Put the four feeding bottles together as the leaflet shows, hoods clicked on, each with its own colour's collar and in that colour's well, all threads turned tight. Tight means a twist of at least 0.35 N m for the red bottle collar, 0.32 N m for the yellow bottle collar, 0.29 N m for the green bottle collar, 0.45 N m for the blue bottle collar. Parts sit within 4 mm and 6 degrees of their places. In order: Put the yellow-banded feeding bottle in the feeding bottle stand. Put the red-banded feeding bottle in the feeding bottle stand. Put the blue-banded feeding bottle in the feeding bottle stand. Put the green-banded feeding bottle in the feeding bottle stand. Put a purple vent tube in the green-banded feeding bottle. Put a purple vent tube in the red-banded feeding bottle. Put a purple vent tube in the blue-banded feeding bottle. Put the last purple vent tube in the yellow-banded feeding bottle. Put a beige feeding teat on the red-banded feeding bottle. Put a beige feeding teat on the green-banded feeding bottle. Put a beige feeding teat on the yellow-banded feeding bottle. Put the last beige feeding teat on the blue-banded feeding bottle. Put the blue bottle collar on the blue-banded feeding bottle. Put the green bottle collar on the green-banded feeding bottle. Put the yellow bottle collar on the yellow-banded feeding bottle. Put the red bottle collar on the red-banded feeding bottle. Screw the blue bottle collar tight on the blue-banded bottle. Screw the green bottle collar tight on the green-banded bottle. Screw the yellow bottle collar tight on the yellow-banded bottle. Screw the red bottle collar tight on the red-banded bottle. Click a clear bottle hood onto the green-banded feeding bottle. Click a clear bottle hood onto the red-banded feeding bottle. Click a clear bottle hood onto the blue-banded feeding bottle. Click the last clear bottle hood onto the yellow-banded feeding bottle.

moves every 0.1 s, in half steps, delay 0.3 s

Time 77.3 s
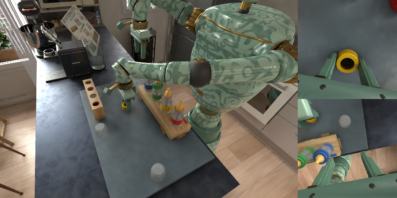C544 R490595423500600499454501589061e495539495 L476641380499600500454499589048e542572351

R436534442484500530497 L577416482
R431542437482500534500 L579418483496500503500
R431544434481498535500 L579418483498500504500
R431544434481498535500 L582416482498500504500
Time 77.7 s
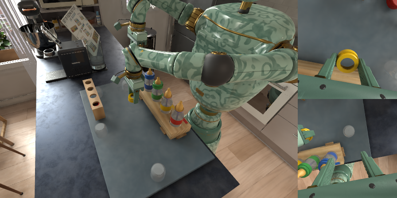C544 R483597417489599494454501589061e494540492 L486624377495600499454498589048e546556335

R432542435481500535500 L582418482497500501500
R430544436480500535500 L584420483496500503500
R431546437481500533500 L581434484496500503500
R433552438482498534500 L571484485496500503500
